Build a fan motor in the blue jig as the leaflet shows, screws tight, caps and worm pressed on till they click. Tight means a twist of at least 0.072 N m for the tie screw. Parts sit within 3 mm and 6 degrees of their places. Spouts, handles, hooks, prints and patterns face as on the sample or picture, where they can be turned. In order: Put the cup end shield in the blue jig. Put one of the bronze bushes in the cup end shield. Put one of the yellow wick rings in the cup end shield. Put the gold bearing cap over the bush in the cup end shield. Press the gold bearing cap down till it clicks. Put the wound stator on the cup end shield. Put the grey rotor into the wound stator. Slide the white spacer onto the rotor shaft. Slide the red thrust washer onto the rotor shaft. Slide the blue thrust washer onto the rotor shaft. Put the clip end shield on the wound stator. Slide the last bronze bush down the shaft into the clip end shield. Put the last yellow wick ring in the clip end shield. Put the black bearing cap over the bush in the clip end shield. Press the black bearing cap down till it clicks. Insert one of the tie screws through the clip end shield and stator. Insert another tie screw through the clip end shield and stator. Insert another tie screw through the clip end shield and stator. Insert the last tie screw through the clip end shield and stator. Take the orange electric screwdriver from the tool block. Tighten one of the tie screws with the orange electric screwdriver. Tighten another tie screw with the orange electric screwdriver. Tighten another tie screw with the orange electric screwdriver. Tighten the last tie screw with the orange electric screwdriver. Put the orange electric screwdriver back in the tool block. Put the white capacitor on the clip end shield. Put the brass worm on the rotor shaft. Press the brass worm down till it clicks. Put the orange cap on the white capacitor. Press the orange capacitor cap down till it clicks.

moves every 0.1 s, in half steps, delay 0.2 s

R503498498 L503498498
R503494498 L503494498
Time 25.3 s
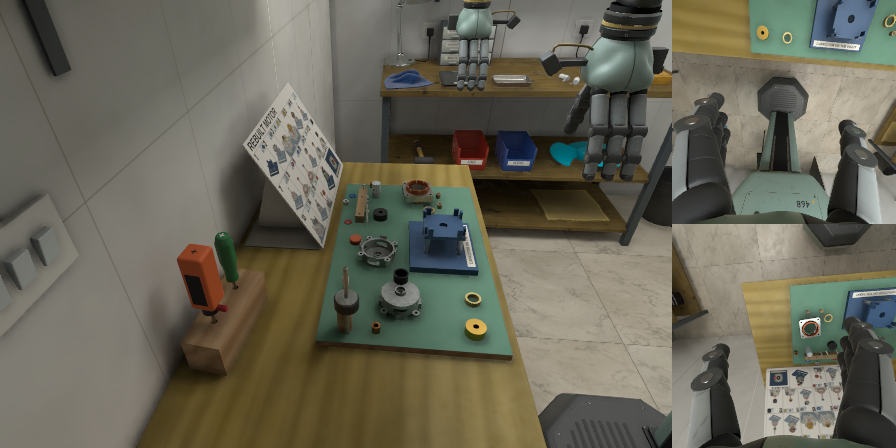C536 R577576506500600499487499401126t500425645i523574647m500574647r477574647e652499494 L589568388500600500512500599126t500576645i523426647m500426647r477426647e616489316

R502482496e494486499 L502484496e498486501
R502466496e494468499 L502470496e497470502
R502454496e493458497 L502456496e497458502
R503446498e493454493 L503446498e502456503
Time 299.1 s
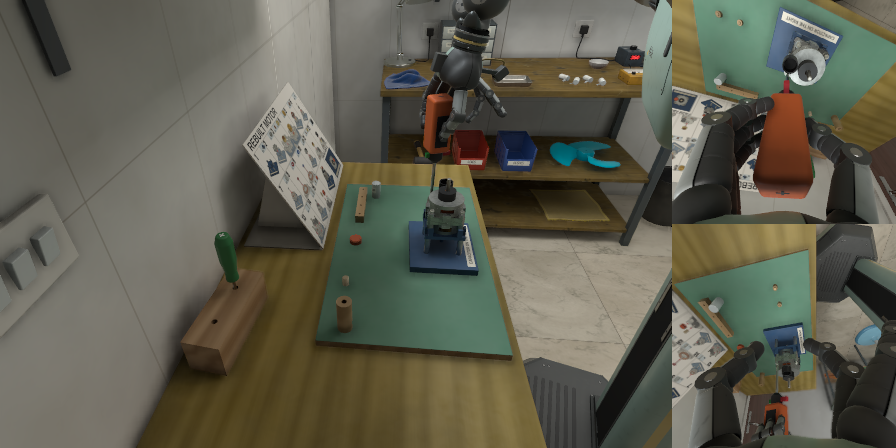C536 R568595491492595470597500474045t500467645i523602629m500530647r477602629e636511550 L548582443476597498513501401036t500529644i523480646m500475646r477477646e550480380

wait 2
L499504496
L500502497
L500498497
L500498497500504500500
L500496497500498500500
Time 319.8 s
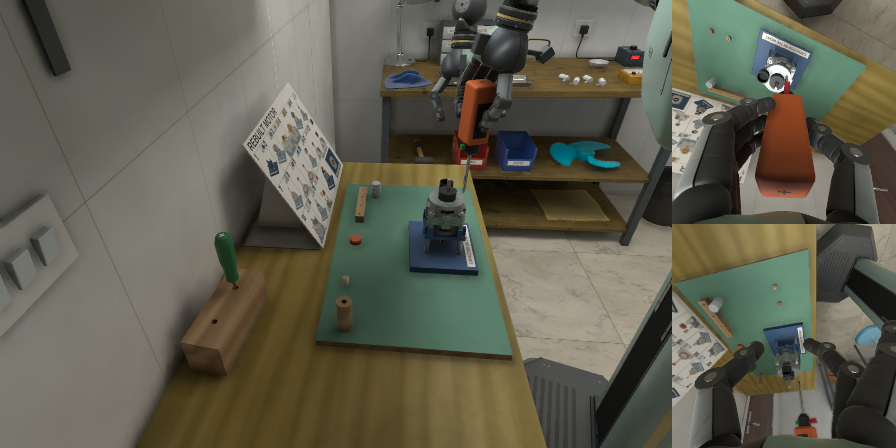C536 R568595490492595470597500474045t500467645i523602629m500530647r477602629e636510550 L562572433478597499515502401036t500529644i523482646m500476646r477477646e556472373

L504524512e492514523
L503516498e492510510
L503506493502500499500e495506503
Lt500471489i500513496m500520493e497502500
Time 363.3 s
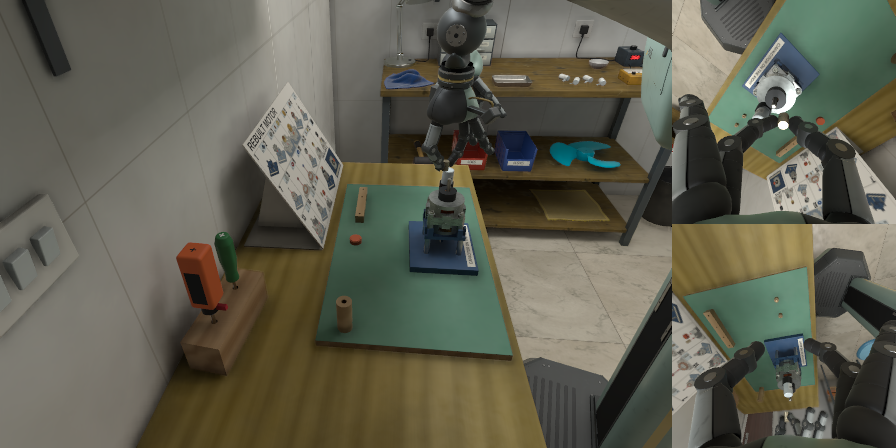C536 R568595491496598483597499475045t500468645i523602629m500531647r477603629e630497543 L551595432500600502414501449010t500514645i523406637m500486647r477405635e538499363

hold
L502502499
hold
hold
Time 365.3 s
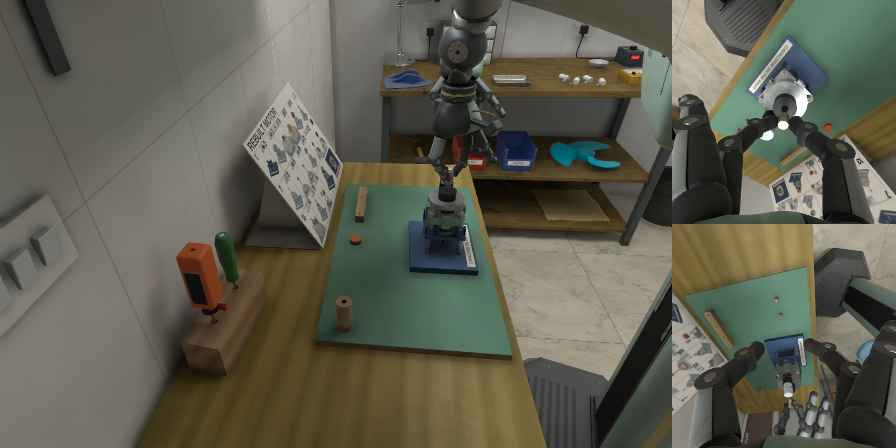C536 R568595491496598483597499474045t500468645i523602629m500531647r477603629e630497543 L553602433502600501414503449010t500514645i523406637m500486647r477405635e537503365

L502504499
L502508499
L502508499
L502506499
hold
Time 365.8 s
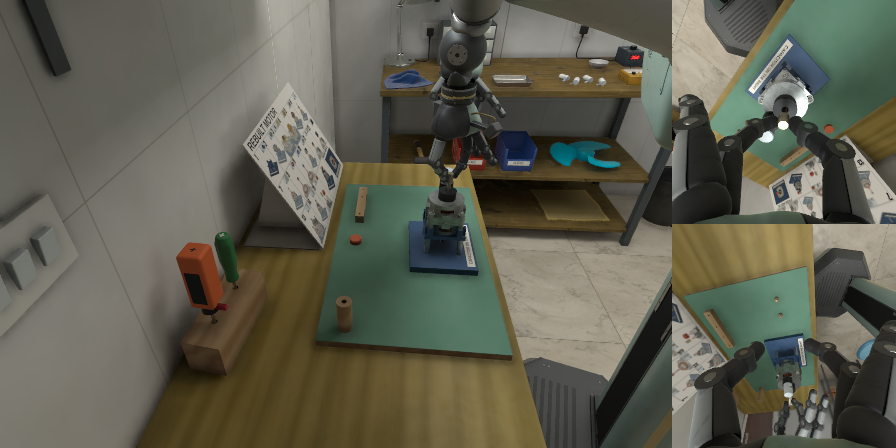C536 R568595491496598483597499474045t500468645i523602629m500531647r477603629e630497543 L553603433502600501414503449010t500514645i523406637m500486647r477405635e536504366

hold
hold
L500500497
hold
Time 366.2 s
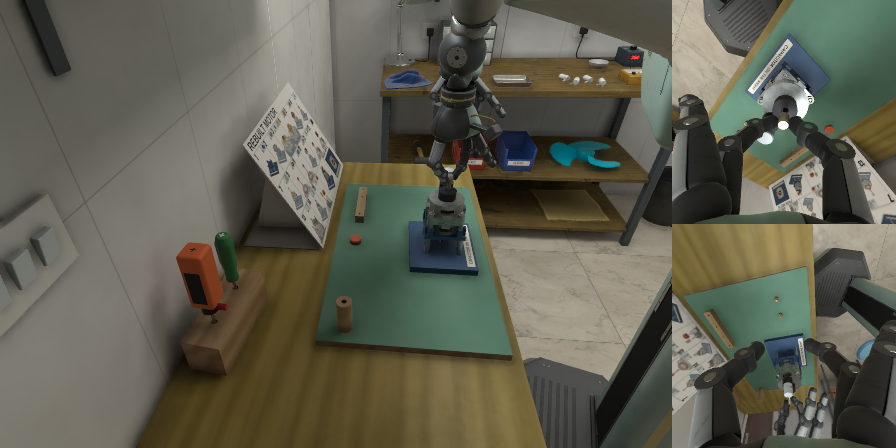C536 R568595491496598483597499474045t500468645i523602629m500531647r477603629e630497543 L553604433502600501414503449010t500514645i523406637m500486647r477405635e536505366

hold
L503498498
hold
hold
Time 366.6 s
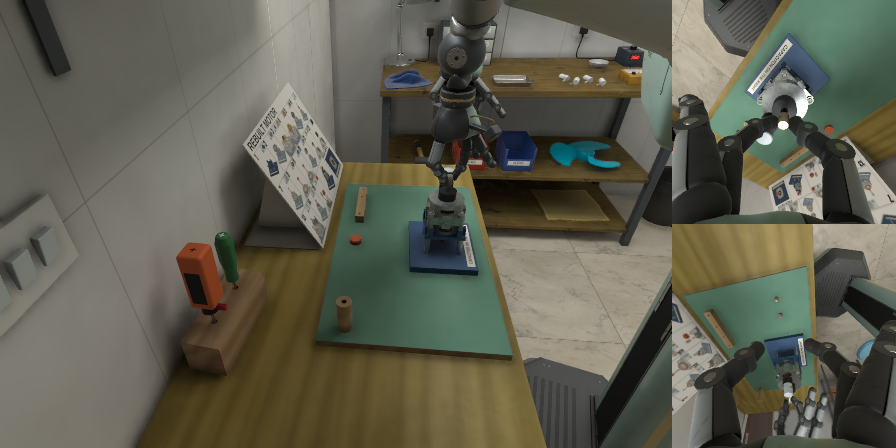C536 R568595491496598483597499474045t500468645i523602629m500531647r477603629e630497543 L552604433502600501414503449010t500514645i523406637m500486647r477405635e536505366

hold
Lt500499500i500498498m500502499
Lt500499500i500499500m500501500
Lt500501500m500499500
hold
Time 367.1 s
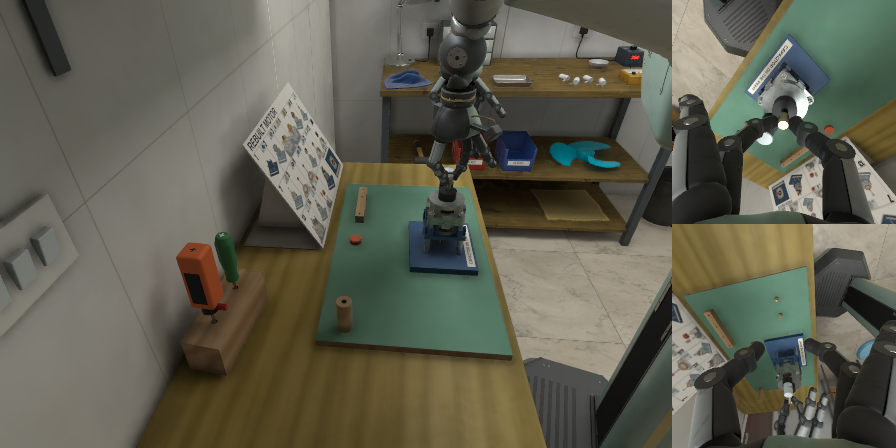C536 R568595491496598483597499474045t500468645i523602629m500531647r477603629e630497543 L553604433502600501414503449010t500514645i523407637m500486647r477405635e536505366

Lt500502500i500499500m500498500
Lt500502500
Lt500504500m500496500
Lt500504500i500496497m500498500r500496497
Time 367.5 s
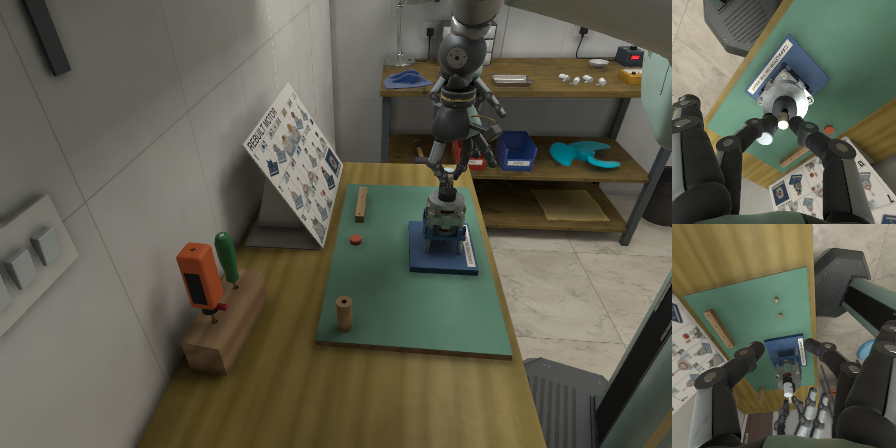C536 R568595491496598483597499474045t500468645i523602629m500531647r477603629e630497543 L553604433502600501414503449013t500515645i523406636m500485647r477405635e536505366

Lr500494496
Lr500494496
L502496499i500495496r500496497
L502490499i500496496
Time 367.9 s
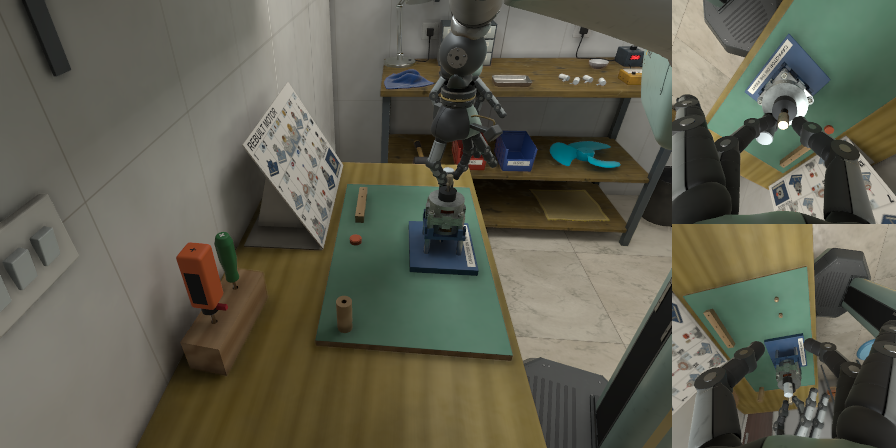C536 R568595491496598483597499474045t500468645i523602629m500531647r477603629e630497543 L553604433502600501414503449019t500519645i523403634m500482647r477400631e536505366

L502482499i500496496
L502476499i500496497
L502478499
L502484499
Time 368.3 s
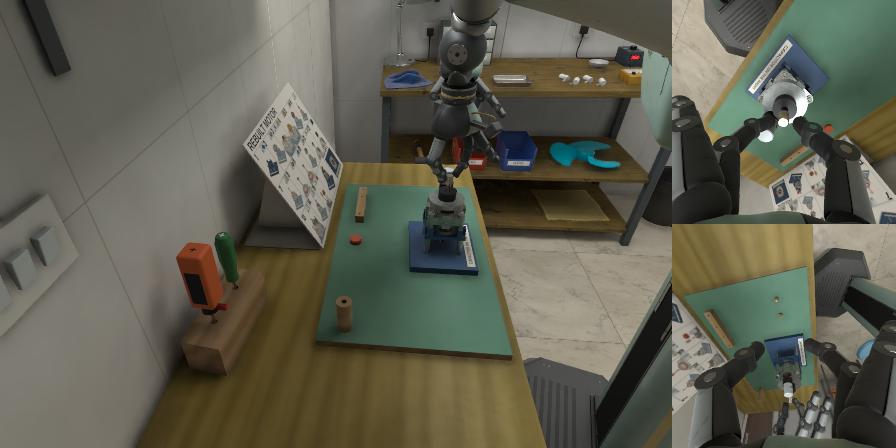C536 R568595491496598483597499474045t500468645i523602629m500531647r477603629e630497543 L552601433502600501414502449019t500520645i523402633m500482647r477398630e537503365

L502488499
hold
hold
hold
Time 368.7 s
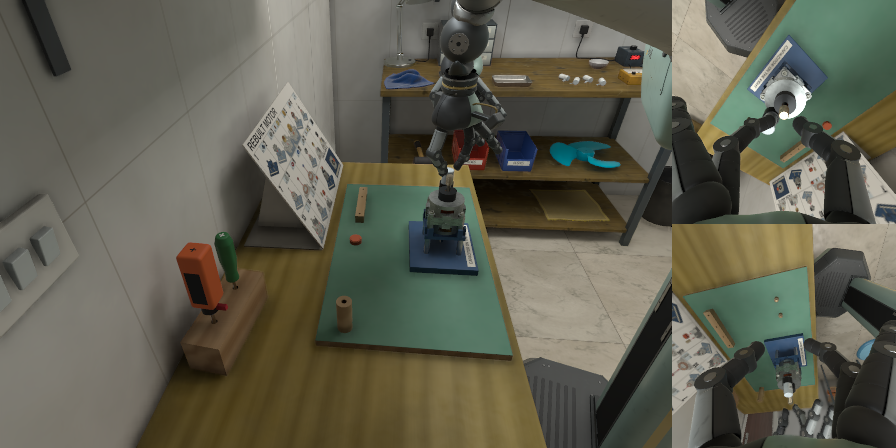C536 R568595491496598483597499474045t500468645i523602629m500531647r477603629e630497543 L552598433502600501414503449020t500520645i523397629m500482647r477398630e537502365

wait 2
L502500499t500496500m500504500
L502502499t500494500m500505500
L503502498m500505500
L503502498500500503500t500494500m500506500
Lt500494500m500506500
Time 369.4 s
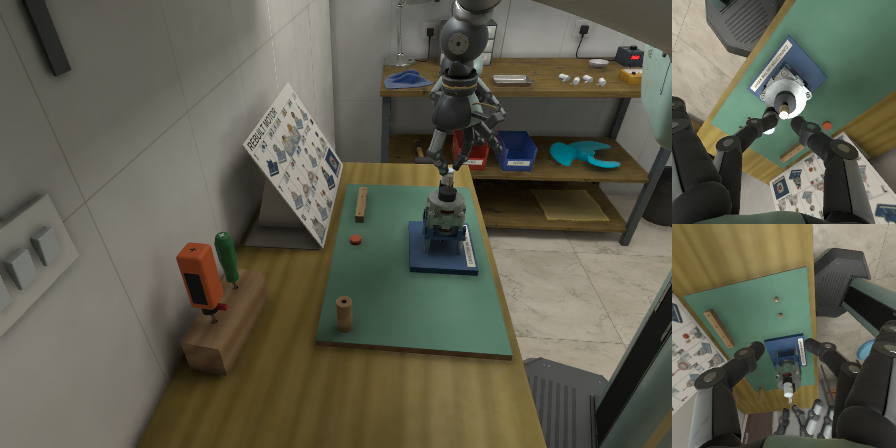C536 R568595491496598483597499474045t500468645i523602629m500531647r477603629e630497543 L553599433502600501414503449011t500515645i523397629m500486647r477398630e537502365

L504502499500500503500t500494500m500506500
L504502499500500503500t500494500m500506500
L503504498500500503500t500497499m500505498
L503504498t500487494i500504504m500519490r500502501e504498512
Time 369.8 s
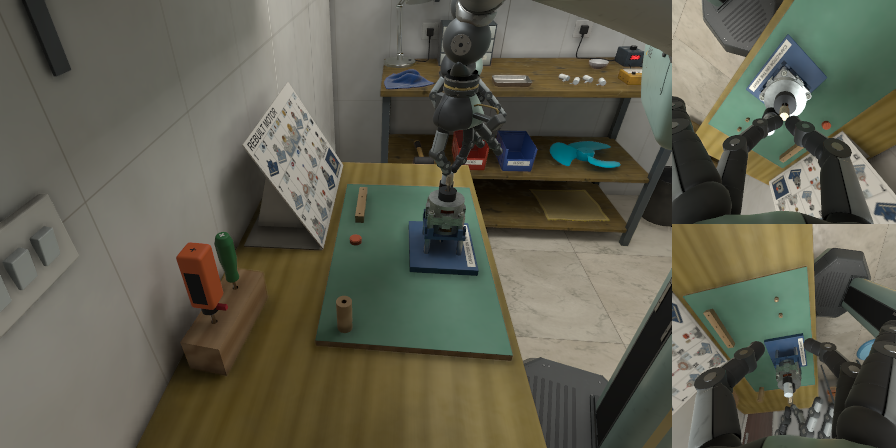C536 R568595491496598483597499474045t500468645i523602629m500531647r477603629e630497543 L553599433500600501414501449000t500509645i523397629m500493647r477398630e537502366

L503506498498500501500t500477486i500506505m500534477r500504504
L502508499t500481490i500506505m500527484r500506505
L502512499t500489495i500506505m500517492r500506505
L502516499t500496498i500506505m500506497r500506505
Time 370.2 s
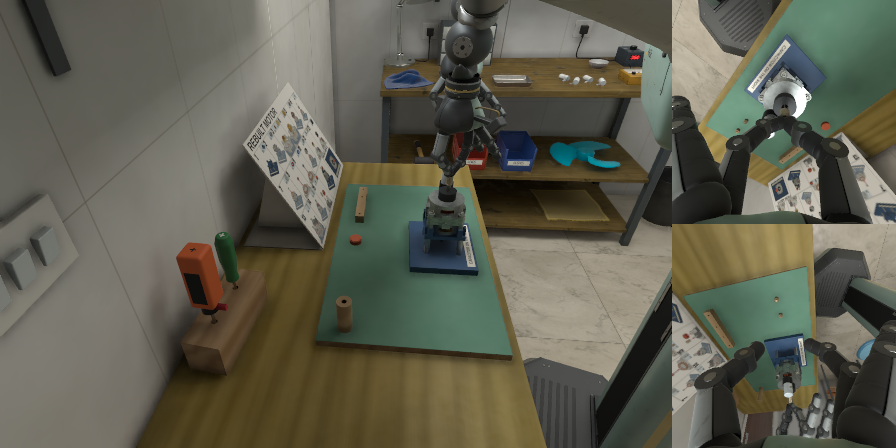C536 R568595491496598483597499474045t500468645i523602629m500531647r477603629e630498543 L553601433499600500414499449000t500507644i523402633m500496645r477401633e537502367

L500518497t500499499i500506505m500502500r500506505
L500522497t500488494i500504503m500517491
L502524496t500478487i500501501m500532479r500501501
L502524496t500471481i500501501m500539470r500501500
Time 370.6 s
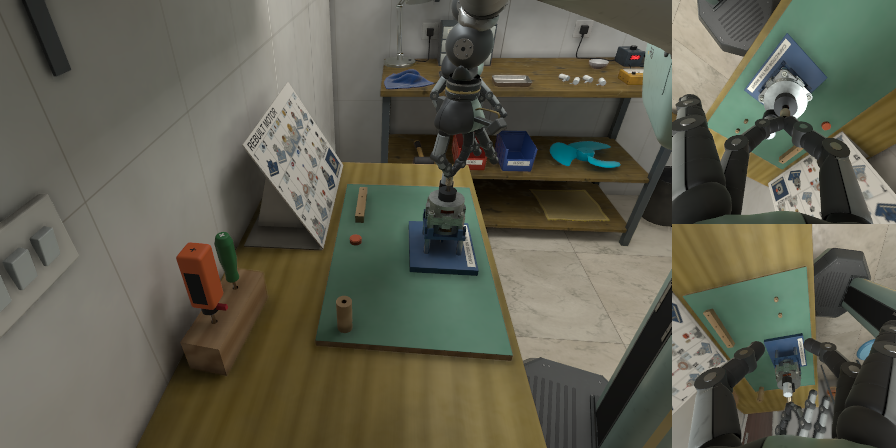C536 R569595491496598483597500474045t500468645i523602629m500531647r477603629e630498543 L553601433499600500414499449000t500508644i523408638m500496644r477408638e537502368

Li500502501r500501501
Lt500472482r500502501
L502524496t500505502i500488490m500496503r500487489
Lt500504502m500500503
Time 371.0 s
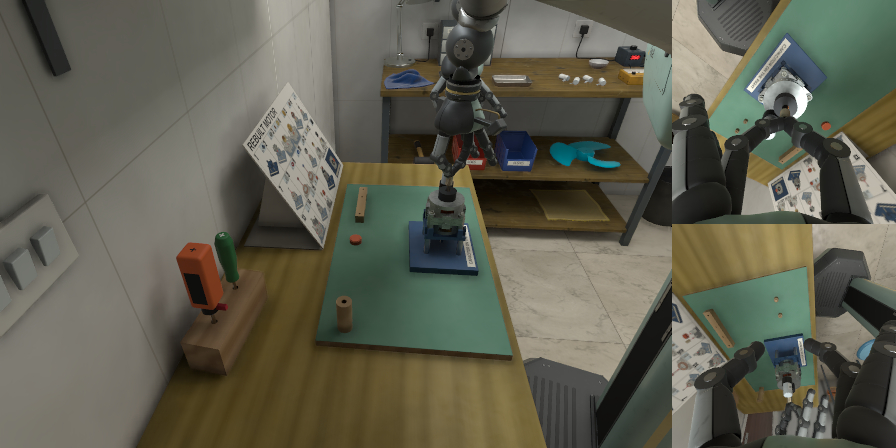C536 R568595491496598483597500474045t500468645i523602629m500531647r477603629e629498543 L553601433498600500414499449000t500507643i523410639m500496643r477412640e537502368

Lm500499503
Lt500504502
L501522494t500508503m500488504r500492493
L501520494t500513503m500485504
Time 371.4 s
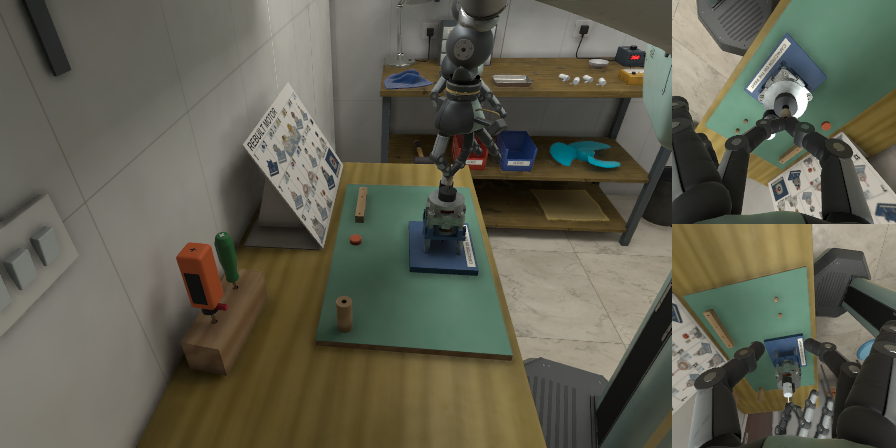C536 R569595491496598483597500474045t500468645i523602629m500531647r477603629e629498543 L553601433498600500414499449000t500509643i523398630m500497643r477403634e537502368

L502518496t500515503m500483504r500496496
L502512496t500517504m500481505r500498498
L502508496t500519504m500479506
L502504496t500508501m500479506
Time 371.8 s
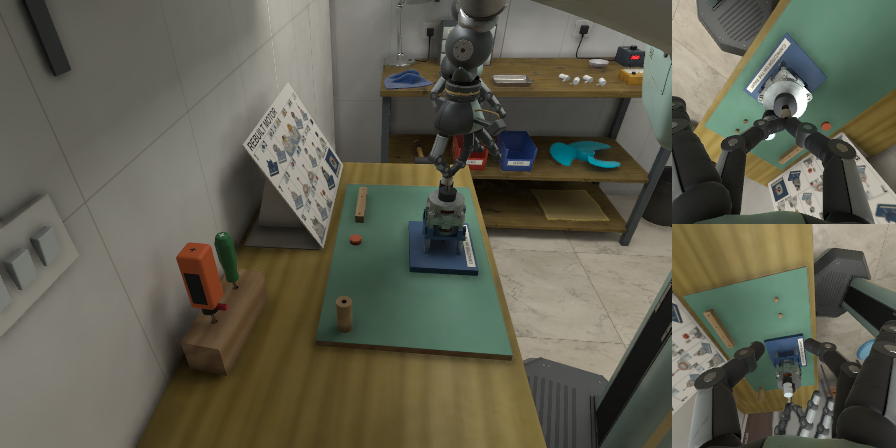C536 R568595491496598483597499474045t500468645i523602629m500531647r477603629e630498543 L553602433499600500414499449007t500517644i523397629m500492642r477400631e537503368

L503502498t500499500m500479507r500496497
L506498498t500495499m500478507
L504490499t500495499m500496501r500498498
L502482499m500508499
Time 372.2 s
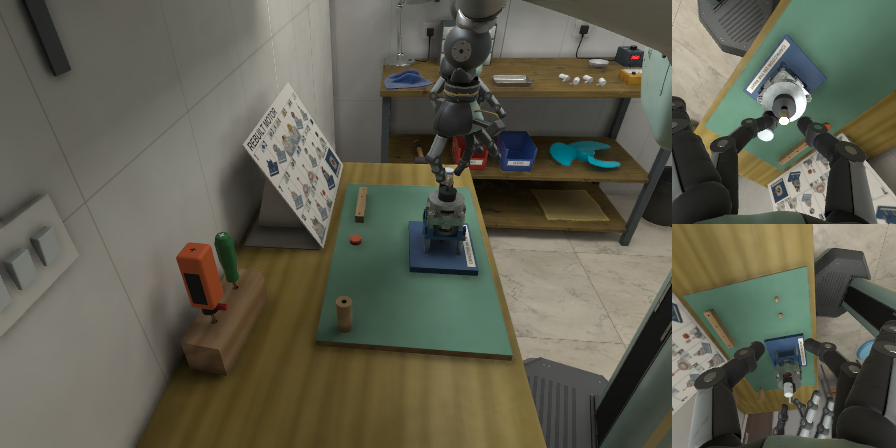C536 R568595491496598483597499474045t500468645i523602629m500531647r477603629e630498543 L553602433499600500414499449033t500523645i523397629m500473649r477398630e537503368

L502480499t500498500m500510498
L502480499m500508498
L502486496m500504499
hold
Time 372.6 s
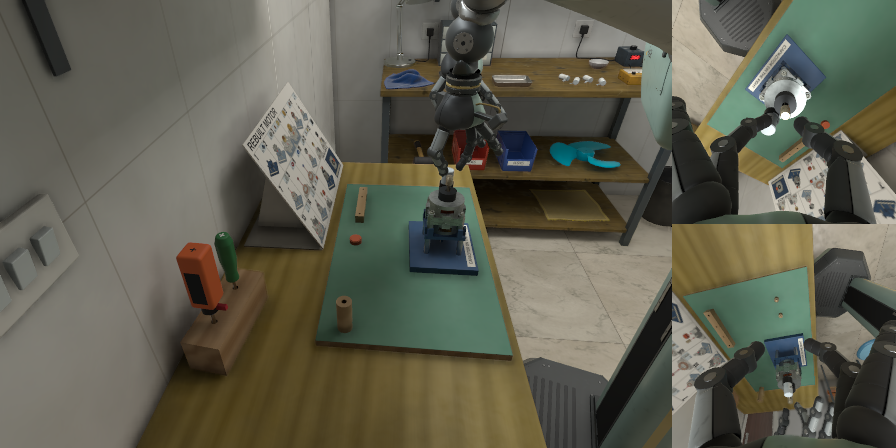C536 R568595491496598483597500474045t500468645i523602629m500531647r477603629e630497543 L553598433499600500414499449023t500520645i523397629m500480647r477397629e538500367

L502498499
hold
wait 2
L493486500t500503500m500496500e504488499
L480478502t500507500m500493500e512472499
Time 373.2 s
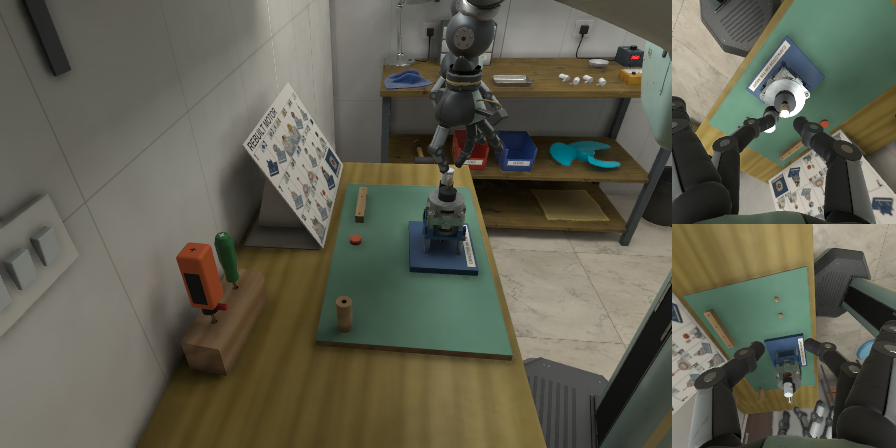C536 R568595491496598483597499474045t500468645i523602629m500531647r477603629e630498543 L553597433499600500414499449020t500520645i523397629m500482647r477397629e538500366

L445488509500498500500t500509500m500491500e511474502
L412508518e501498512
L396532519502498499500e489526520
L393552519502498499500e482548527
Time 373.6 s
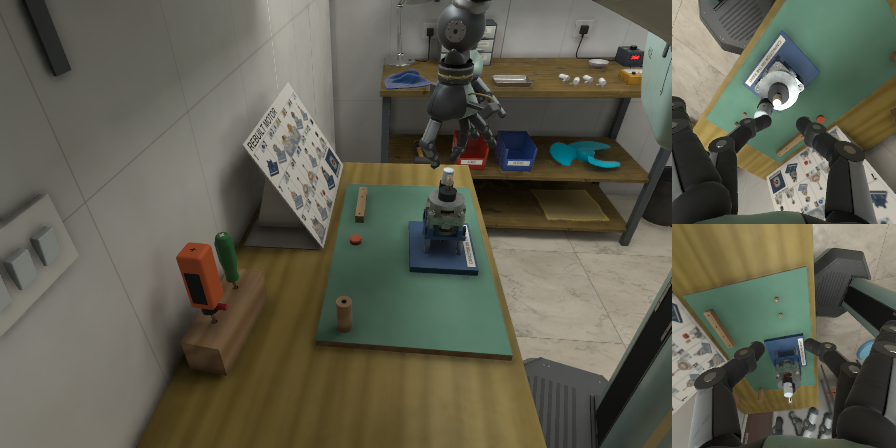C536 R568595491496598483597500474045t500468645i523602629m500531647r477603629e630498543 L544595435499600500414499448033t500526645i523397629m500475647r477397629e540496367

L399570517
L408582516501498502500
L420592512503496500500
L434598510
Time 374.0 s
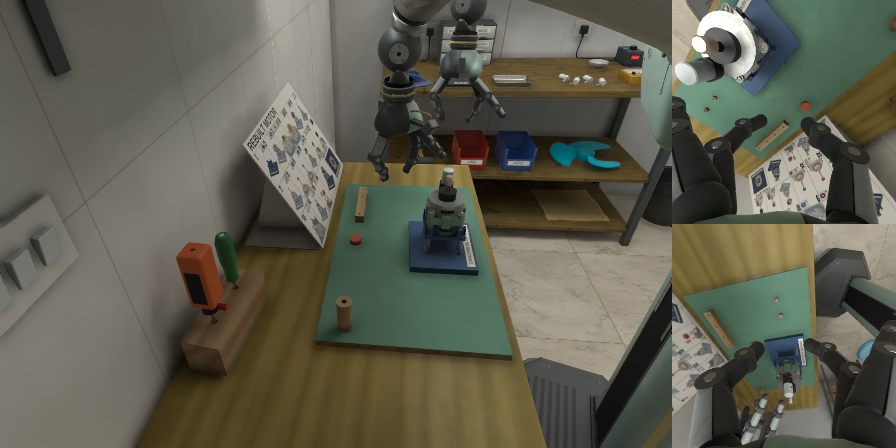C536 R568595491496598483597499474045t500468645i523602629m500531647r477603629e630497543 L521608439501600500415501447039t500529645i523397629m500473647r477397629e536507374

L451600507501498502500
L469592505
L484576502
L496556501
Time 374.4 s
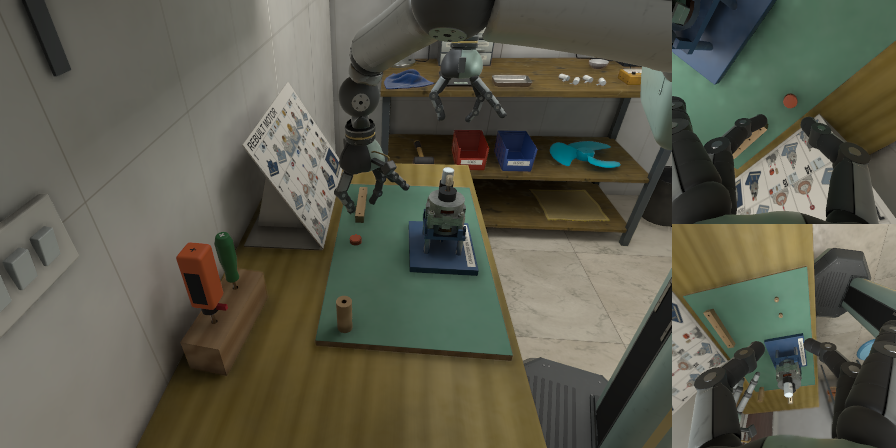C536 R568595491496598483597500474045t500468645i523602629m500531647r477603629e630497543 L508629441502600500416502445039t500529645i523397629m500473647r477397629e534522382

L500536500502500499500
L502522499
hold
hold
